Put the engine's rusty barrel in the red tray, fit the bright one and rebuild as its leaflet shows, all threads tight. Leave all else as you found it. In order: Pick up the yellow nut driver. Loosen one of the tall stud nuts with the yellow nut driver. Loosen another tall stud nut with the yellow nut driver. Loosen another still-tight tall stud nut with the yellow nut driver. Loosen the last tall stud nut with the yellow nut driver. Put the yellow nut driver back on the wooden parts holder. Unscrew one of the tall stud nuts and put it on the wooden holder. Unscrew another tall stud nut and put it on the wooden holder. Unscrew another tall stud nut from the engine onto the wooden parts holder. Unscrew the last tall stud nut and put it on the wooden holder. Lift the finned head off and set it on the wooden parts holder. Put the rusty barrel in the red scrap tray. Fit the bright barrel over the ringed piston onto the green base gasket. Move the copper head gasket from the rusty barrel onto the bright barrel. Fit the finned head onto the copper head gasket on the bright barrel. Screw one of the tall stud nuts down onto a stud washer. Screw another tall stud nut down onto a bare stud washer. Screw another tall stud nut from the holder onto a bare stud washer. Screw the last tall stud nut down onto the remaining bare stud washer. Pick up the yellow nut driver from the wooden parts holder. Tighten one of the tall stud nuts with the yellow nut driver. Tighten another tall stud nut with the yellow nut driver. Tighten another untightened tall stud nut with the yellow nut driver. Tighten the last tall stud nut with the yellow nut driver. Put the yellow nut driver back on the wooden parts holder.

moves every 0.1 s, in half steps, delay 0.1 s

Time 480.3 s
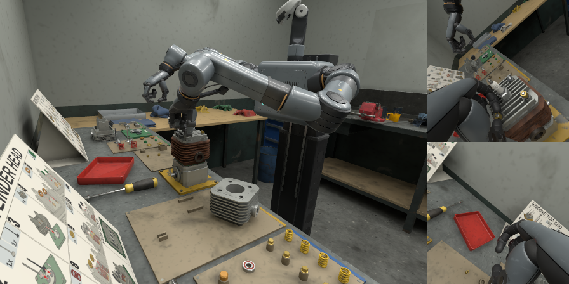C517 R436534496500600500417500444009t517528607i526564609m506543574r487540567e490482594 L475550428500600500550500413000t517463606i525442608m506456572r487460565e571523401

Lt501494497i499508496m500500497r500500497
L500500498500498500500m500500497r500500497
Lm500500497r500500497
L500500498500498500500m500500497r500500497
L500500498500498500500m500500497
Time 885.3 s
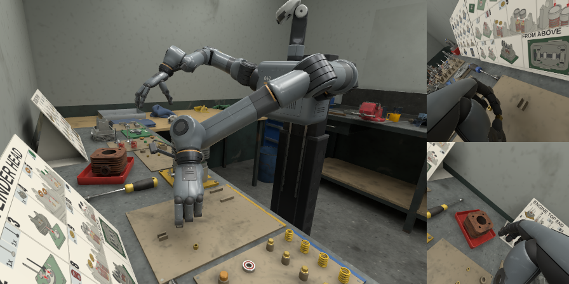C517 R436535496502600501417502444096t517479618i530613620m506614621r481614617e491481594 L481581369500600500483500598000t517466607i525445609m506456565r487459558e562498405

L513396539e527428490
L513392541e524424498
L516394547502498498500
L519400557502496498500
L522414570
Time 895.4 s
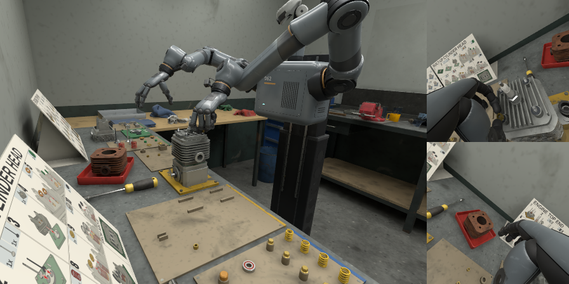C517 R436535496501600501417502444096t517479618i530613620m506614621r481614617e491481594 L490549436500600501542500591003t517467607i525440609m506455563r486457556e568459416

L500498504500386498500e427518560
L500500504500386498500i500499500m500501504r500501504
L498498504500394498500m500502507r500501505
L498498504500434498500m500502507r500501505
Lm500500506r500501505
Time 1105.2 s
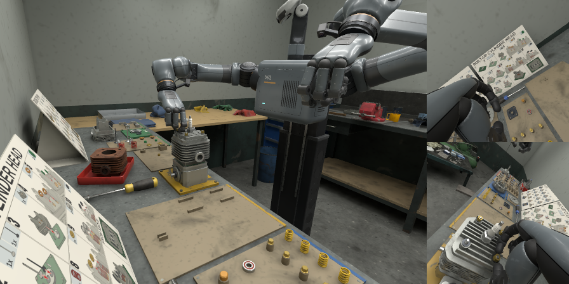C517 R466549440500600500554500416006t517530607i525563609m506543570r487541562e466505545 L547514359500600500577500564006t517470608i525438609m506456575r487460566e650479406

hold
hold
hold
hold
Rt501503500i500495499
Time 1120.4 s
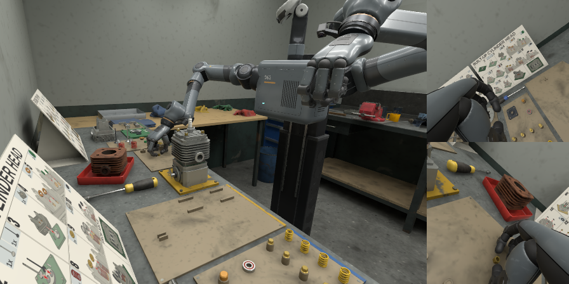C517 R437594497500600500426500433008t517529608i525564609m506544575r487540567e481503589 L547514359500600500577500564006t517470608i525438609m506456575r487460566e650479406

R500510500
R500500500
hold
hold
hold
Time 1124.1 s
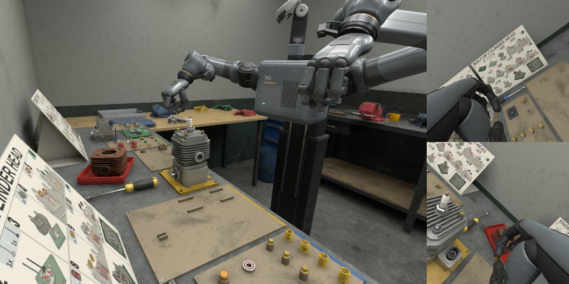C517 R465540469500600500424500435000t517534607i525555609m506545564r487542557e473493575 L547514359500600500577500564006t517470608i525438609m506456575r487460566e650479406

R564502426
R550510428e472526404
R539514435e481516419
R526516454t500504499r500501499e491514441
R512522479
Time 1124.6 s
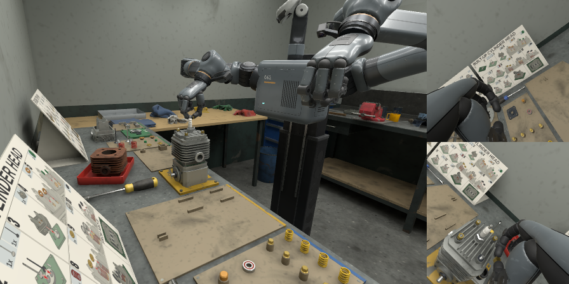C517 R479542451500600500424500435000t517534607i525555609m506545564r487542557e466499552 L547515359500600500577500564006t517470608i525438609m506456575r487460566e650479406

R502520496
R500512502500500500500
hold
hold
hold
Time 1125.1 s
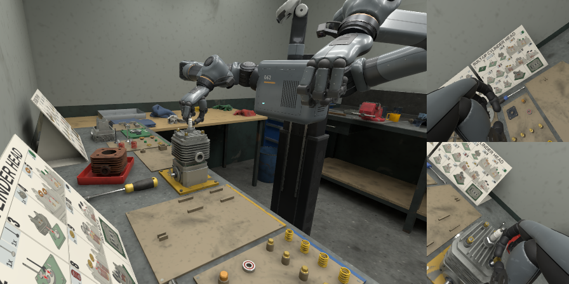C517 R480546449500600501424500435000t516534607i525555609m506545564r486543556e466501551 L546514359500600500577500564006t517470608i525438609m506456575r487460566e650479406

R498506500
R496510500
R498512500
R500510498
R500506498
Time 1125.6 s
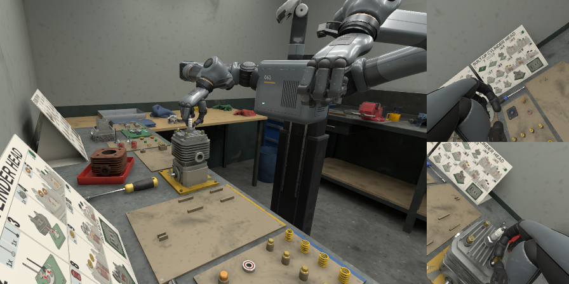C517 R480548449500600501424501435000t516534607i525555609m506545564r486543556e466502551 L546514359500600500577500564006t517470608i525438609m506456575r487460566e650479406

hold
hold
R500500502
R500502502
R500504502
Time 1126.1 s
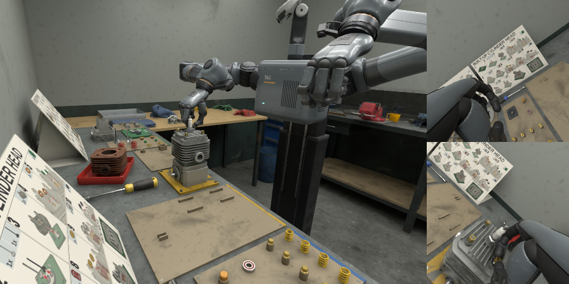C517 R480548449500600501424500435000t516534607i525555609m506545564r486543556e466502551 L547514359500600500577500564006t517470608i525438609m506456575r487460566e650479406

hold
hold
hold
hold
R500502500500504500500
R500502500500516500500
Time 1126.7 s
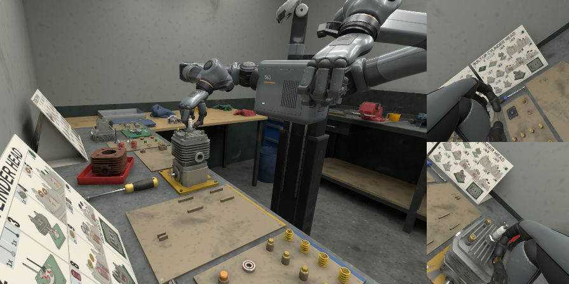C517 R479549449500600500424500436000t516534607i525555609m506545564r486543556e466503551 L547514359500600500577500564006t517470608i525438609m506456575r487460566e650479406

R502500502500554500500
R502500502500594500500e500506408
R504502502500614502500e509464391 Le500498500
R504502500502618504500e519420390
R502500500502618504500e534400397
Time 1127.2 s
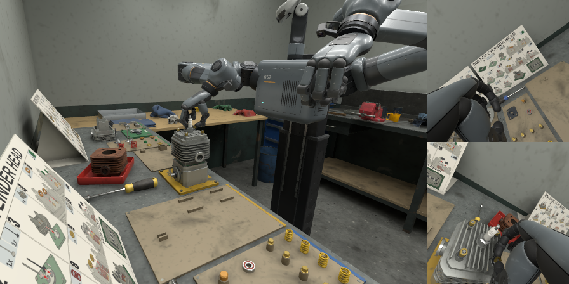C517 R480549450501600500400501502000t516534607i525555608m506545564r486543556e468496529 L546515359500600500577500564006t517470608i525438609m506456575r487460566e650478406

R502498500500612502500e543400414
R500496500500584502500e539426439
R500496500502554500500e527456464
R498498500500538500500e524464474
R500500500500534500500e538438471
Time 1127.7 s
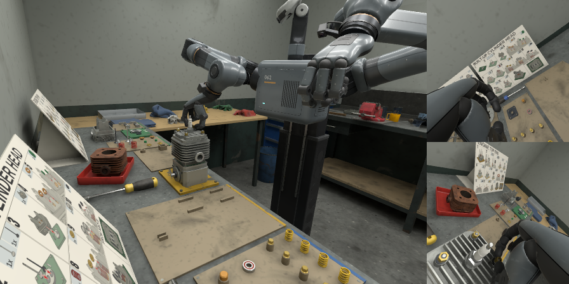C517 R481549449501600500430500571000t516534607i525555609m506545564r486543556e476478515 L547515359500600500577500564006t517470608i525438609m506456575r487460566e650479406

R500500500502532500500t503503499e573396460
R498498500500534500500e589394456
R498496500498534500500e577428463
R496496500498520500500e544464478
R496496500500506500500
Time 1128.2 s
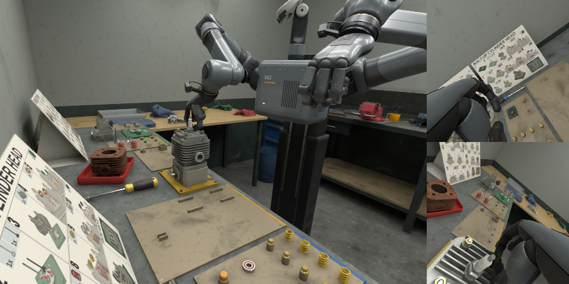C517 R481549449500600500452500588000t516534607i525555609m506545564r486543556e492459506 L547515359500600500577500564006t517470608i525438609m506456575r487460566e650479406

hold
hold
R500496498500496500500t502503499i500498498
R504496498500484500500t501501499i500499499
R502496500500444500500t500499500i500500499
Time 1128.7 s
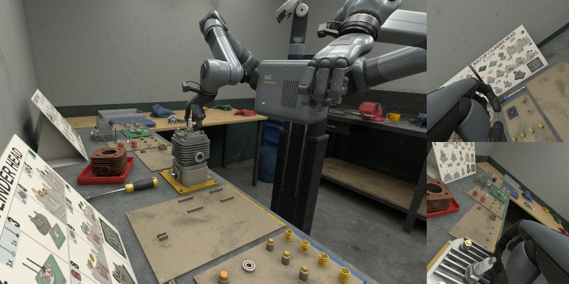C517 R482549449500600500453500588000t517534608i525555609m506545564r486543556e494457505 L547514359500600500577500564006t517470608i525438609m506456575r487460566e650478406

R498496502500404500500t499498500i500500499
R496496504500386498500t499497500i500501500e488464567
R496498504500384498500t500497500i500502500
R496502504500382500500t500495500i500506500m500500502r500499502
R494502502500382498500t501498500m500499506r500499505e466496601
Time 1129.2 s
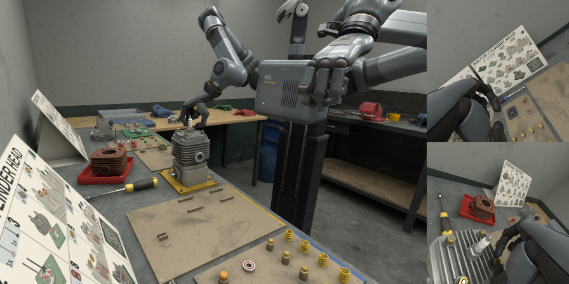C517 R481548449500600500401500516004t516530608i525557609m506545564r486543556e490451523 L547514359500600500577500564006t517470608i525438609m506456575r487460566e650478406

R496502500500382498500t501500500m500500506r500499505e455518612
R500502500500390498500t501502500i500502500m500500506r500499505e449540613
R500502502500430498500m500500505r500499505
R498500502m500499504r500499505
R500500500498496500500m500500503
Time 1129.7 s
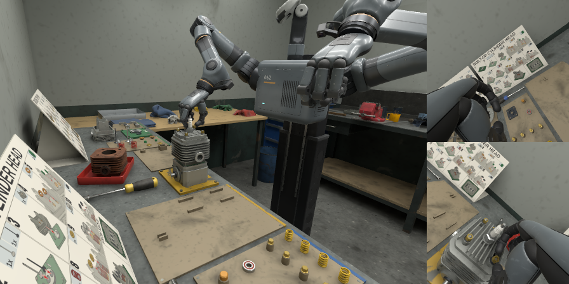C517 R480548450500600501423501437007t517530608i525562609m506544572r487541563e482455543 L546514359500600500577500564006t517470608i525438609m506456575r487460566e650479406

hold
hold
hold
hold
hold
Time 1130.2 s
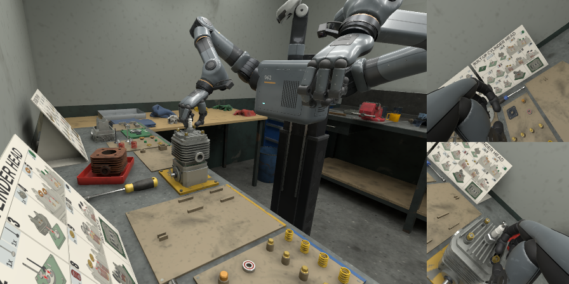C517 R480548450500600500424500435007t517530608i525563609m506544575r487540567e481456544 L546514359500600500577500564006t517470608i525438609m506456575r487460566e650479406

R500502500
hold
hold
hold
R502500500t500504500i500495500
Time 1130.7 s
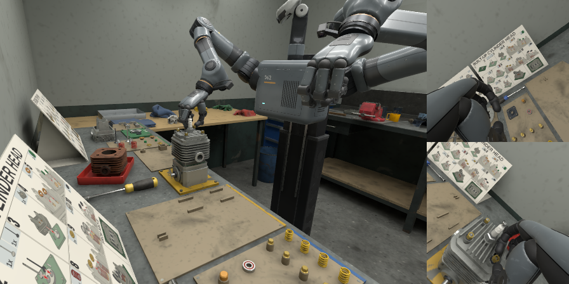C517 R479549450500600500424500435007t517530608i525563609m506544575r487540567e481456544 L547514359500600500577500564006t517470608i525438609m506456575r487460566e650479406

R504500498
Rt500504500i500495500
Rt500503500i500499500
R502500500500502500500t500498500
Rt501501498i500496498m500500499r500500499
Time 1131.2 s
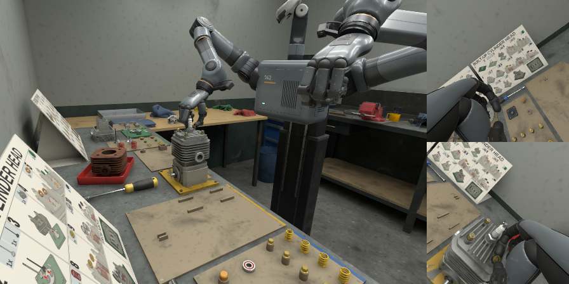C517 R480549449500600500423500436001t517534608i525559609m506544575r487540567e481456544 L546514359500600500577500564006t517470608i525438609m506456575r487460566e650479406

Rt501505497i499492496m500500497r500500497
R500500500500502500500i500493496
R500498502500504500500t501503499i500495498m500500497r500500497
R502498502500512500500t501502499i500497498m500500497r500500497
R502500502500552500500m500500497r500500497
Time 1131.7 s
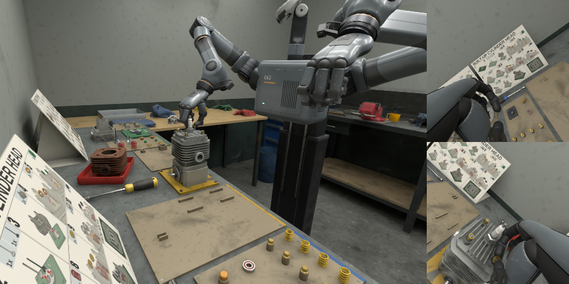C517 R480549449500600500420500439000t518535606i525557609m506544571r487540562e482456543 L546514359500600500577500564006t517470608i525438609m506456575r487460566e650479406

R502500502500594500500t501503499i500496497m500500497r500500497e525480414
R504498502500614502500t501504498i500495497m500500497r500500497
R506498498500618504500t501505498i500495498m500500497e537494395
R506500496500618502500t501506497m500500497r500501498
R506498496500616502500t502508497i499494497m500500497e529520411
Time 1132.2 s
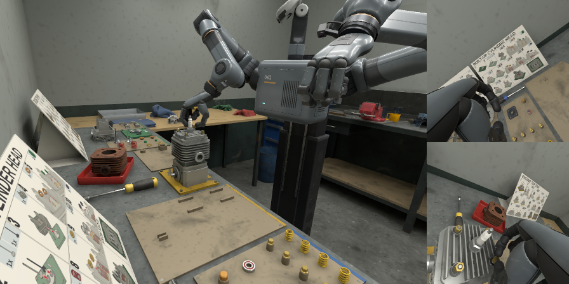C517 R481549450501600499406501534000t516535606i525556608m506544566r487541558e489454518 L547514359500600500577500564006t517470608i525438609m506456575r487460566e650479406

R504500496502612502500m500501498r500501499
R503500494502606500500t503509497i499491496r500501499e527522436
R501500494500572500500r500501499e530506455
R500500494500530500500t503509496r500501499
hold
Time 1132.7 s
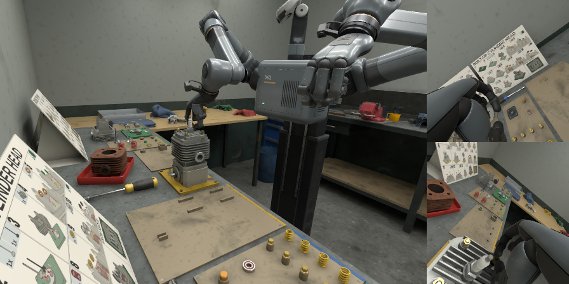C517 R482549449501600500455500589000t516536607i525556609m506545564r486543557e495458505 L547514359500600500577500564006t517470608i525438609m506456575r487460566e650479406

hold
R498500496500496500500t503508496i499491495
R498500498498486500500t501504498i499496498
R496500498498446500500t500499500i500501500
R494500500500404500500e496468545
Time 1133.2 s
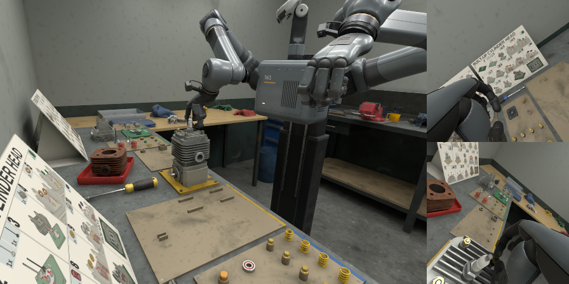C517 R482549449501600500447501585000t516536607i525556609m506545564r486543556e495457505 L547514359500600500577500564006t517470608i525438609m506456575r487460566e650479406

R494500502500386500500t500498500i500502500
R494500504500384498500t500497500i500502500e480470578
R494502504500382498500t500496500i500504500
R496502502500382498500t500496500
R498502500500382498500t501498500i501503500m500499504r500499503e449524613
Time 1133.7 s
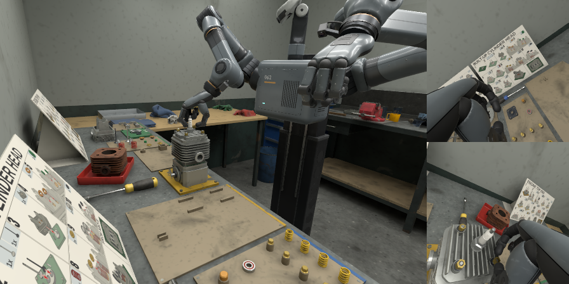C517 R481549449500600501402501483006t516531607i525561609m506545564r486543556e488450528 L547514359500600500577500564006t517470608i525438609m506456575r487460566e650478406

R500500498500390498500m500499507r500498506e445546613
R498500500498432500500m500498507r500497507
R496500500498476500500t501500501m500500506r500499506
Rm500500504r500500504
R502500498r500500503
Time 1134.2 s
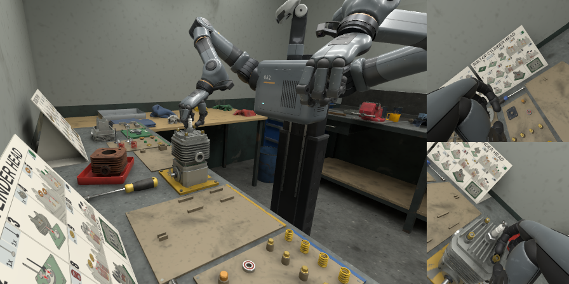C517 R480549450500600501424500435006t517530608i525562609m506544573r487540565e481456544 L546514359500600500577500564006t517470608i525438609m506456575r487460566e650479406

Rt500503500i500497500m500500502
Rt500505500i500495500
R498500500498500498500i500495500
Rt500503500i499495500
Rt500498500i500499500
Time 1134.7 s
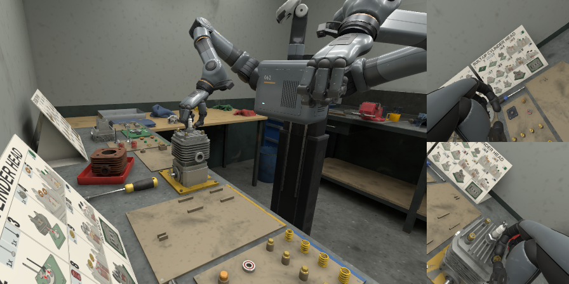C517 R480549449501600500424500435000t517534608i525558610m506544575r487540567e481457544 L546514359500600500577500564006t517470608i525438609m506456575r487460566e650479406

Rt501502498i500496497m500500499r500500499
R502500500500502500500t501506496i499493495m500500497r500500497
Rt501508496
R500498502500502500500t501503499i500496498m500500497r500500497
R500498502500502500500t501503499i500495498m500500497r500500497
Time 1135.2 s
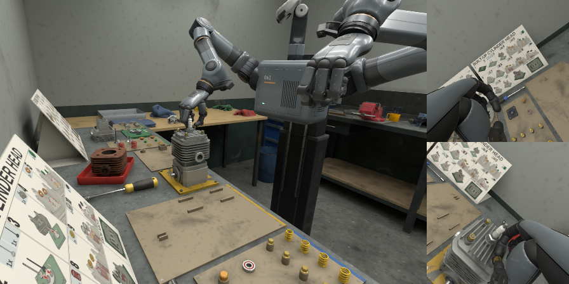C517 R480549449501600500423500436000t517535606i525557609m506544572r487540564e481457544 L546514359500600500577500564006t517470608i525438609m506456575r487460566e650479406

R502500502500512500500m500500497r500500497
R502500502500552500500i500495497m500500497r500500497
R502500502500594502500t501506498i499492496m500500497r500500497e523482412
R504500502500614502500t501507498i499492496m500500497
R506498500500618502500t502508497i500492496m500500497r500501498e537494393
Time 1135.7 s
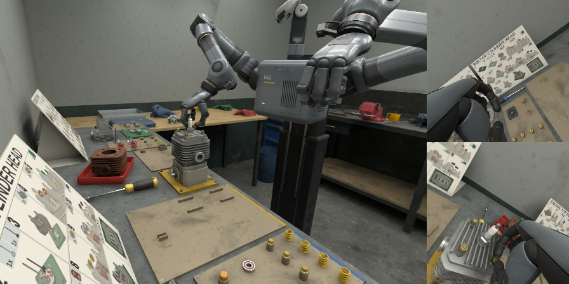C517 R480549450501600499400501490000t516535607i525555609m506544567r487540559e485454529 L546514359500600500577500564006t517470608i525438609m506456575r487460566e650479406

R506500498500618502500t503509496m500500497
R506500498500616502500t503510496i499491495m500501498r500501499
R506500496502602500500m500501498r500501499e522524430
R504500496502588500500i499490494r500501499
R504502496500574502500e536502451
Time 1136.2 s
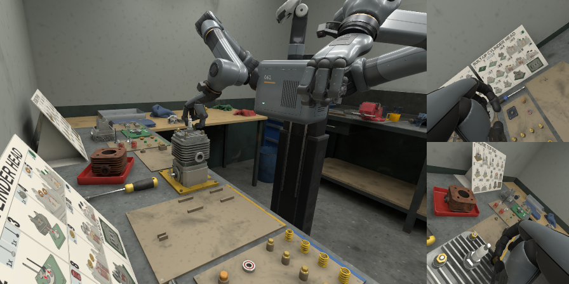C517 R482549449500600500438500579000t516536607i525556609m506545563r487542557e491458509 L546514359500600500577500564006t517470608i525438609m506456575r487460566e650479406

R502502496500544500500e539490465
R502500496500516500500
hold
hold
R500502498500496500500t502506497i499492495r500501500
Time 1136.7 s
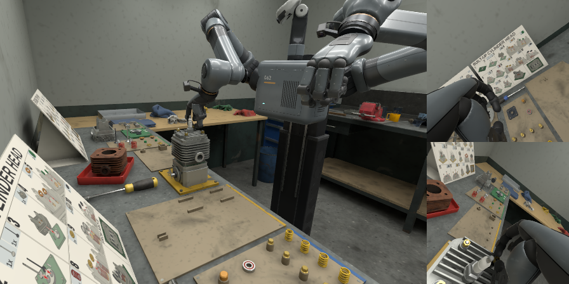C517 R482549449500600500455500589000t516536607i525556609m506545563r487542557e496457504 L546514359500600500577500564006t517470608i525438609m506456575r487460566e650479406

R500502498500484500500t501502499i500498499r500501500
R498502500500444500500t500499500i500501500r500499500
R494500500500404498500t500498500i500501500r500499500
R494500502500386498500t500497500i500502500e487464565
R496500504500384498500t500497500i500502500
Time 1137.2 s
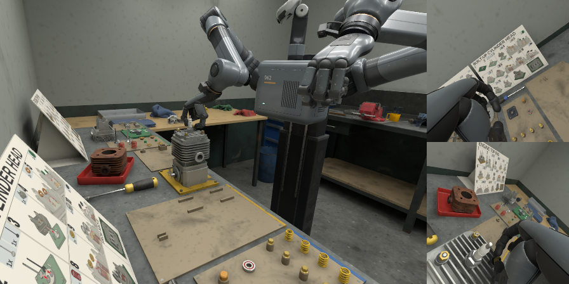C517 R481549449500600500417500556000t516534607i525558610m506545563r487542557e495454510 L547515359500600500577500564006t517470608i525438609m506456575r487460566e650479406

R496500504500382498500t500495500i500505500m500499502r500500502
R496502500500382498500t501496500m500500506r500499505e466492599
R498502498500382498500t501498500i500502499m500500506r500498506e451518610
R500502498500390498500m500500506r500499506e434554618
R498500500498432500500m500500505r500500505
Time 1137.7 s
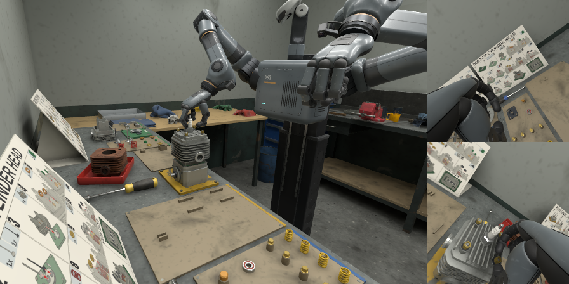C517 R481549449500600501417501444007t517530607i525562609m506544570r487540563e483454540 L547514359500600500577500564006t517470608i525438609m506456575r487460566e650479406

R496500502496476500500m500499505
hold
Rm500500502r500500501
hold
hold
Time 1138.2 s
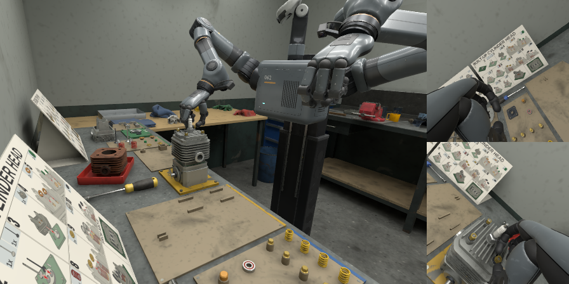C517 R481549449500600500424500435007t517530607i525562609m506544575r487540567e481457544 L547515359500600500577500564006t517470608i525438609m506456575r487460566e650479406

R496500500t500505500i499495500
R496500500502500500500
Ri499495500
R500498500500500500500t500502501i499495500
Rt501499500i500498499
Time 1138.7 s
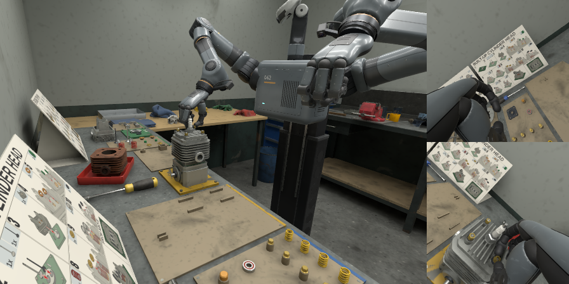C517 R480549449500600500424500435000t517534607i525558609m506544575r487540567e481457544 L547514359500600500577500564006t517470608i525438609m506456575r487460566e650479406

Rt502503498i500496497m500500497r500500498
R500500502500502500500t502507496i500493495r500500497
Rt501504498i500496498m500500497
R502500500500504500500i500496498m500500497r500500497
R502500502500512500500m500500497r500500497
